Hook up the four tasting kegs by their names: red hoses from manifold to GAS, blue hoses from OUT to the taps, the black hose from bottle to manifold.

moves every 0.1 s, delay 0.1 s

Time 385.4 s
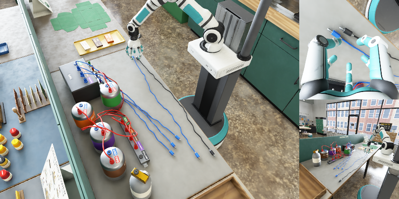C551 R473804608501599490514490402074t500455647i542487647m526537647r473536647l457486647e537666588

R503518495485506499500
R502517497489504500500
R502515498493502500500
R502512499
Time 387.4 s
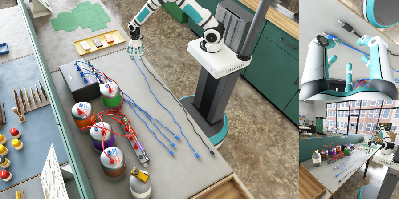C551 R474804609501599489506489401074t500455647i542487647m526537647r473536647l457486647e537667591

R493492499509500501500
R497497500
hold
hold
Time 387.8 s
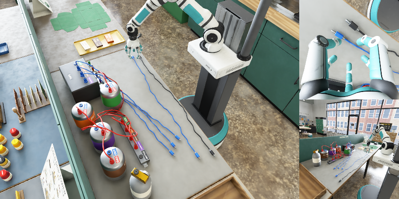C551 R471801609500600500506500400074t500455647i542487647m526537647r473536647l457486647e537665586

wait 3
R502499500
hold
R502499500
hold
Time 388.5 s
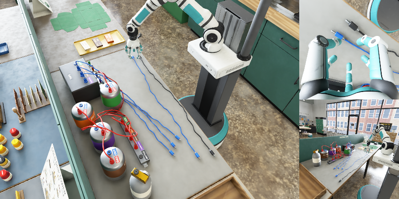C551 R471802609500600500506500400074t500455647i542487647m526537647r473536647l457486647e537665586

hold
R503511504t500504500i496501500m498497500r502497500l503501500
R505523508t500507500i493502500m496494500r504495500l506502500
R505529509t500510500i490503500m494492500r506492500l509503500
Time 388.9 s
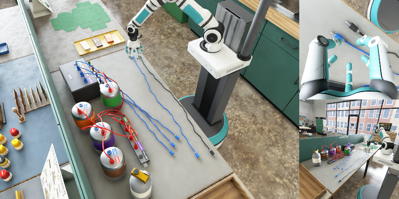C551 R472805611500600500506500400071t500457647i541487647m526536647r474535647l458486647e536666587

R504528507501499500500t500511500i489503500m494491500r507491500l511504500
R503524504t500512500i489504500m493490500r507490500l512504500
R502518501t500512500i488504500m493490500r507490500l512504500
R502512500t500512500i488504500m493490500r507490500l512504500
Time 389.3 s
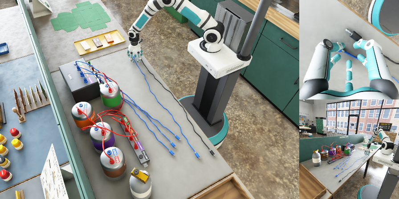C551 R472817613500600500507500400046t500470647i529491647m519526647r481526647l470490647e532674590

R502507500t500511500i488504500m493490500r507490500l512504500
Rt500511500i490503500m493490500r507490500l512504500
Rt500507499i494501499m493490499r507490499l500500499
R503504499t500508499i494502499m496495499r504495499
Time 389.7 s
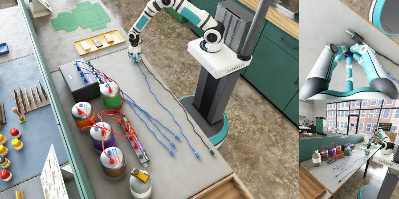C551 R472819614499600501507501400020t500483648i516495647m511515647r489515647l480495648e531676590

Rt500502499i498500499m498498499r502498499l503500499
Rt500509495i488504494m492491493r509491493l516504494
Rt500516490i479507486m486482485r515482485l527508486
Rt500521486i474508480m482476479r519477479l531509479
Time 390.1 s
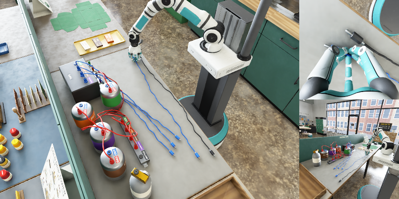C551 R472819613500600500507500400013t500487646i509497645m509512646r490511646l483495646e531676590

Ri479506483
Rm483480481l525507482
hold
hold
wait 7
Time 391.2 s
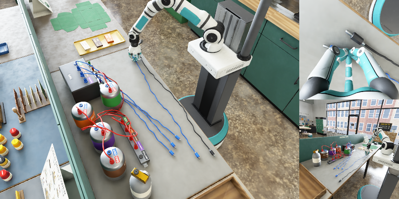C551 R472820613500600500507500400007t500489645i506498643m509508645r492509645l487496645e531676591

R502496499
R501490499
R499479499t500515490i483505487m485483485r515481484l522507485
R498470498500501501500t500509495i491503494m489490492r510488491l514504492
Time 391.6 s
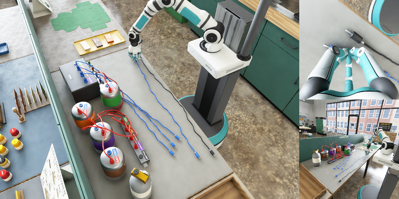C551 R472817613500600500507500400007t500489645i506498643m509508645r492509645l487496645e531675590

R496466496501507505500t500507496i494502496m492493494r508491493l511503494
R494464495502513510500t500509495i492503494m490490492r510489491l514504492
R490461493503517513500t500511493i489504492m488488490r512486489l517505490
R486458491503518515500t500514491i486505489m486486487r514484486l520506487
